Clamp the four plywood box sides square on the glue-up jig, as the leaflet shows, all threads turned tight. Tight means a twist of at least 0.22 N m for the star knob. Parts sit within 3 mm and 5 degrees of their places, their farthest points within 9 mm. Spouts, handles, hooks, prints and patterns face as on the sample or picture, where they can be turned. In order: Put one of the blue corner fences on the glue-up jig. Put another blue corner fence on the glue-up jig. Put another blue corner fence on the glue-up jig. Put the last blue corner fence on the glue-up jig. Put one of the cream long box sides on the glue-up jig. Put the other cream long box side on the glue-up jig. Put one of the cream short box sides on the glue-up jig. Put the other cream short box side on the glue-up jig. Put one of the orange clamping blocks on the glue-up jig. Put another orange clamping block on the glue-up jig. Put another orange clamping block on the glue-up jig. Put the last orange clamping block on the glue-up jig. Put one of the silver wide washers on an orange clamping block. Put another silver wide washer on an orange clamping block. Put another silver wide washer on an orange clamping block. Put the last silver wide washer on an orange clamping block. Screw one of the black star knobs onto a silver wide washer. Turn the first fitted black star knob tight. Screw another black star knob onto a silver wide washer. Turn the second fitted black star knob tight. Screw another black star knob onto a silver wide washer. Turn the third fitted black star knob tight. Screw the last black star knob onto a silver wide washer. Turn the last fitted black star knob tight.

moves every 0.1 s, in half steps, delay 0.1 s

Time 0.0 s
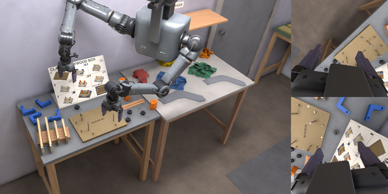C540 R395784620500600500408500540094e401676683 L475791545499600500408500540094e545768592

hold
B502504500
B508513500
B516525500
B524536500
B529544500
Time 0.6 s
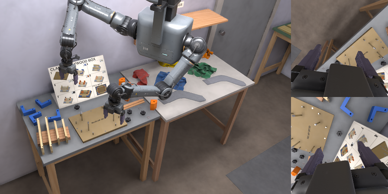C540 R401784611500600500408500540094e407676674 L481791535499600500408500540094e552768582

B531548500
B530548500
B527544500
B523537500
B517526500
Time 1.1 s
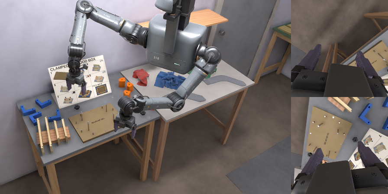C540 R418784586500600500408500540094e424676650 L498791510500600500408500540094e568768558

B509514500
hold
hold
hold
hold
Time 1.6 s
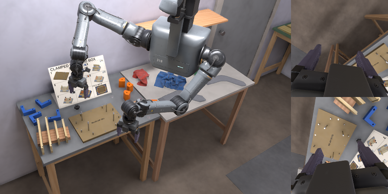C540 R420784583500600500408500540094e426676646 L500791507499600500408500540094e570768555

hold
hold
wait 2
R498502499497498500500
R495504496496496502500
R492506494494496501500e494518513
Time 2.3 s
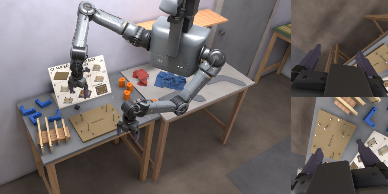C540 R419785583499600498408500539094e426677647 L500791507499600500408500540094e570768555

R491506492493494502500e492528522
R489508491490492502500e493532525
R488510490489492504500e494534526
R484512487488490506500e495540529
R482514488486490504500e495548532
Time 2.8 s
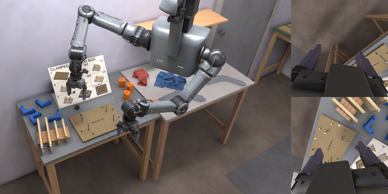C540 R417787580497600491406501533094e424683652 L500791507499600500408500540094e571768555

R482516488485490506500e497552536
R480518489485488509500e498562537
R480520489485488509500e501568537
R478522490487488510500e503574538
R478524490487488513500e510580539
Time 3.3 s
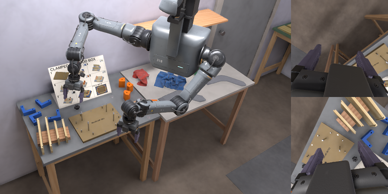C540 R411792577493597476402498522094e424698662 L500791507499600500408500540094e570768555

R479528494487488513500e514584537
R482530493489488514500e519588534
R484534497491490514500e526598529
R487536497491490514500e532598524
R488540498494492513500e536596519
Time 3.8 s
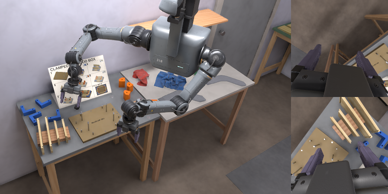C540 R406801576484592465401487511094e430728672 L500791507499600500408500540094e570767555

R492544501496492515500e542598511
R494546501499494514500e549598506
R496550502500498513500e555596498
R497552497501502511500e559594491
R500554497502506510500e561590482
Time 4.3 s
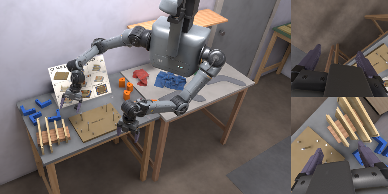C540 R404814576474589463403475507094e444754673 L500791507499600500408500540094e571768555

R503552497504510508500e564584475
R507550495506510505500e568578467
R515550491507510501500e567572459
R524550489508510499500e568566454
R528548487510512498500e567560449
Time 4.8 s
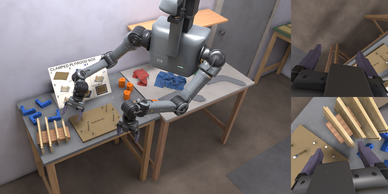C540 R407829574469590471405472514094e462775663 L500791507499600500408500540094e571768555

R528542481511516493500e563552441
R523530472508522491500e557542430
R518520465506530489500e550534422
R516512461506536487500e545526416
R522506456505538484500e539518413
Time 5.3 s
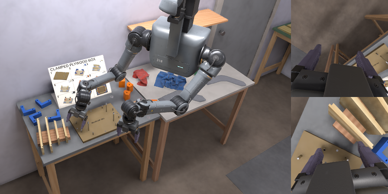C540 R413836567472594483408478531094e475785648 L500791507499600500408500540094e571768555

R529502454505534481500e534510417
R538500456506530479500e530504421
R544498458506526479500e527498429
R544496461506520479500e525496438
R542494464507514482500
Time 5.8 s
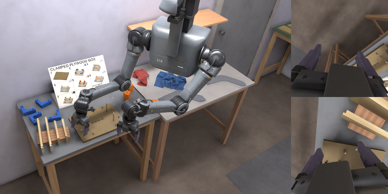C540 R423837555487599495418492556094e485788625 L500791507499600500408500540094e571768555

R537494471505510484500
R532494477504508488500
R524494483503506493500
R516496490502504494500
hold
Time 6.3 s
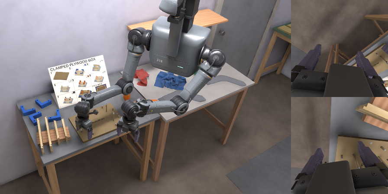C540 R432835548500600500422500563094e490786614 L500791507499600500408500540094e571767555

hold
hold
hold
R494488501500498500460
R483480502500494500460
R456484503500486500460
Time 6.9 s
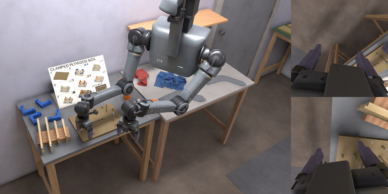C540 R431834549500600500422500563094e490786613 L500791507499600500408500540094e571767555

R430494510500478500500
R407498517500470500466
R399500524500464500500
R402498539499462502500
R412498558499460502500
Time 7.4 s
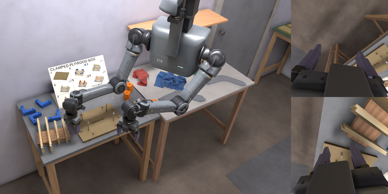C540 R412832552500600500410500543054e475780609 L500791507499600500408500540094e571768555

R428500576500458500500
R440500587500458500500
R447500594502458501500
R450502596502460501500
R449500595500460500500
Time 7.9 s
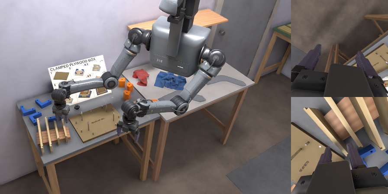C540 R392832573500600500400500504046e463776616 L500791507499600500408500540094e571768555

R449500595500460500500
R453506590500462500500
R459516580500466500500
R470532556500476500500
R482546535500486500500
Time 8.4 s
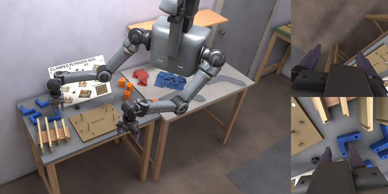C540 R378835599500600500406500466046e451771631 L500791507499600500408500540094e571768555

R492546517500492500500
R498534506
R500516500
hold
R498500499
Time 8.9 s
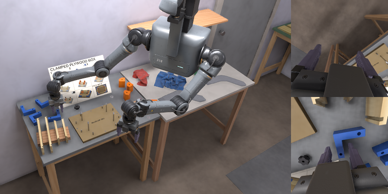C540 R376843602500600500408500461046e449770636 L500791507499600500408500540094e571767555

hold
R500500500502500501494
R502508501
R502520504500502500500
R500526503
R499528502
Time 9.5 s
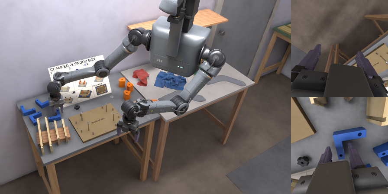C540 R376846603500600500408500462040e449770637 L500791507499600500408500540094e571767555

R500524500
R500520500
hold
R500502500
hold
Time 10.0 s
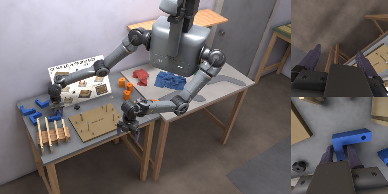C540 R376851603500600500407500462040e448769637 L500791507499600500408500540094e571767555

hold
R500500500500500500460
R500500500
hold
hold
hold
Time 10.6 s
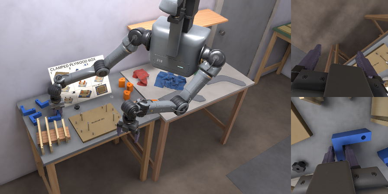C540 R376851603500600500407500462024e448769637 L500791507499600500408500540094e571767555

hold
R500498500
R500488500
R500470500
R500444497e512510489
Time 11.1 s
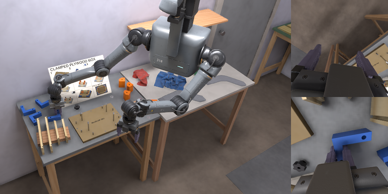C540 R376848603500600500407500462020e449770637 L500791507499600500408500540094e571767555

R500426497
R500424500
R497434500500500500500e506502461
R498454499e509504464
R500474500e507502475
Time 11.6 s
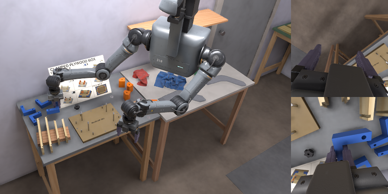C540 R376831603500600500407500462020e452772629 L500791507499600500408500540094e570768555

R502488501
R500494500
hold
hold
hold
R500492500e500492500 L500492500e500492500
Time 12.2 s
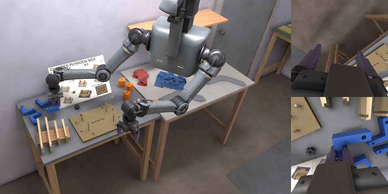C540 R376829603500600500408500462020e452772627 L500791507499600500408500540094e570768555

R500476500e500476500 L500476500e500476500
R498460499e501462498 L498460499e500462500
R498450499e501458493 L498450499e498456499
R500450500e502458491 L500450500e498456499
R500454500e500458497 L500456500e500458500
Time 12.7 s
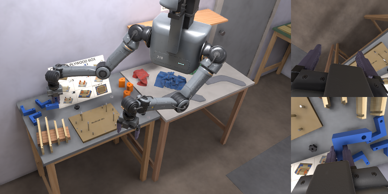C540 R376821603500600500408500462020e452765626 L500783507499600500408500540094e570760554

R500458500e498458499 L500458500e500458500
R499458502e500460500 L500460500e500460500
R499462502e500460503 L500462500e500460500
R500470500e500460510 L500470500e503462503
R500484500e498474512 L500486500e503476503
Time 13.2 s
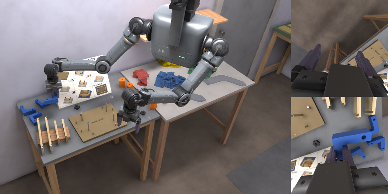C540 R376809603500600500408500462020e452753626 L500771507499600500408500540094e570749554

hold
hold
hold
hold
R504502498500510500500
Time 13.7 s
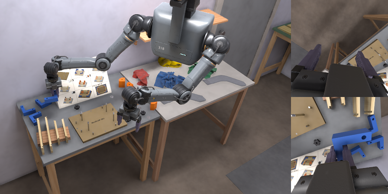C540 R376807603500600500408500462020e452750627 L500769507499600500408500540094e571746555

R509508495500524500500
R516514493500542500500
R520518491500558500500
R524522489500566500500
R526522487500570500500
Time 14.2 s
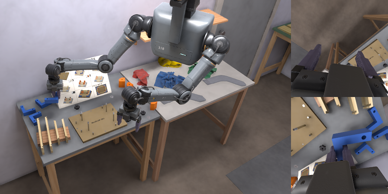C540 R380811601500600500400500498020e459755627 L500769507499600500408500540094e570746555

R526522487500570500500
R524522489499570502500
R526522490499570502500
R526520487500570500500
R526520487500570500500
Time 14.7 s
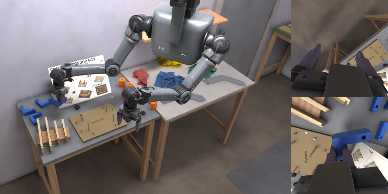C540 R387817598500600500421500561020e470761627 L500769507500600500408500540094e570746555

R524522489500570500500
R526524490500568500500
R524522489500568500500
R526520487500570500500
R526520487500570500500
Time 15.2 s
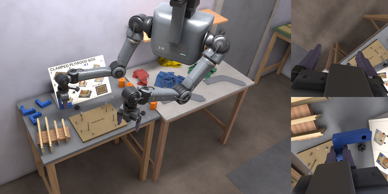C540 R394823595500600500470500595020e476764629 L500769507499600500408500540094e570746555

R526522487500570500500
R523522488500570500500
R524522489500570500500
R526522490500568500500
R526522487500568500500
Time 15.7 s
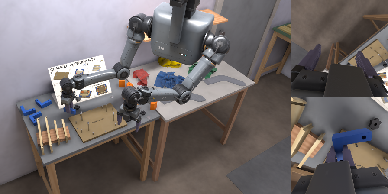C540 R401829592500600500542500591020e484766629 L500769507499600500408500540094e570746555

R524522486500566500500
R520524491502556501500
R515526494502542501500
R508526496500524500500
R503522497500510500500
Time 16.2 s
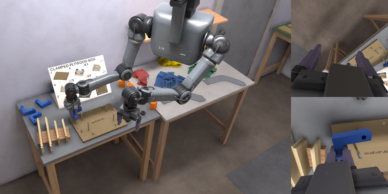C540 R407836589500600500582500558020e487767627 L500769507499600500408500540094e570746555

R500512500
R500504500
hold
hold
hold
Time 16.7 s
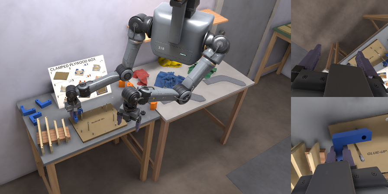C540 R407839589500600501583500556020e487767627 L500769507499600500408500540094e570746555

hold
R499498502
R497498500
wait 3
R500508503498500499500
R500518503
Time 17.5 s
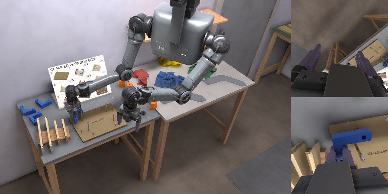C540 R407839589500600500583500556020e487767626 L500769507499600500408500540094e570746555

R500526503
R500530500
R498528499
R498520499
hold
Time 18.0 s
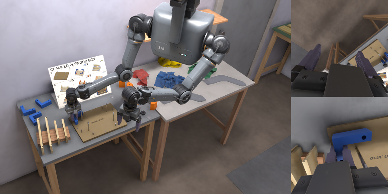C540 R407846590500600500583500556020e486766625 L500769507499600500408500540094e570746555

R498504499
hold
hold
R498504499499500502512
hold
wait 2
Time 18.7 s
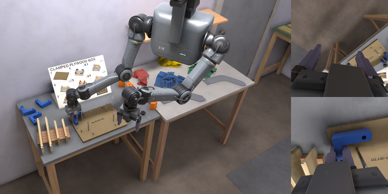C540 R407847590500600500583500556020e486766625 L500769507499600500408500540094e570746555

hold
R500500500
R502492501
R502478501
R500456500
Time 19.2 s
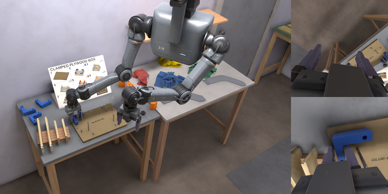C540 R407846589500600500583501556032e486766625 L500769507499600500408500540094e570746555

R498430499
R500416497
R500410490
R500416472
R499430450
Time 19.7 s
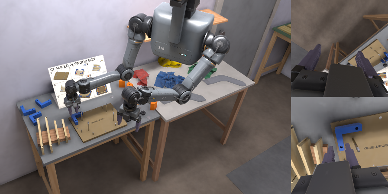C540 R407825588499600499583501556032e486767629 L500769507499600500408500540094e570746555

R500450430
R498474416501500498500
R500490415
R499494422
R501498442
